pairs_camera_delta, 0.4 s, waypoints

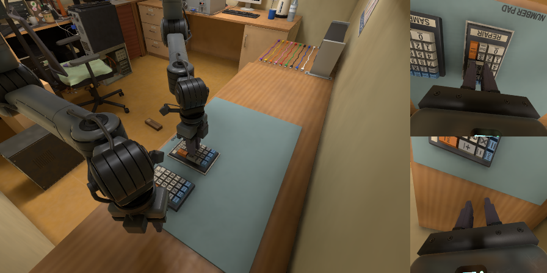R -120 193 421, -2 70 71, 100 3 -1, 28. L -39 37 630, -2 70 71, 52 -60 61, 16. Base. Camera 537, 2 -70 -71

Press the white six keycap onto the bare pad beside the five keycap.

R: position x=+0 y=+0 z=+0 rotation rx=-0.2 ry=-0.4 rz=-0.1 | L: position x=+1 y=+1 z=+1 rotation rx=+0.0 ry=+0.0 rz=+0.1 grip=-6 | base forward=+0 left=+0 turn_left=+0.0
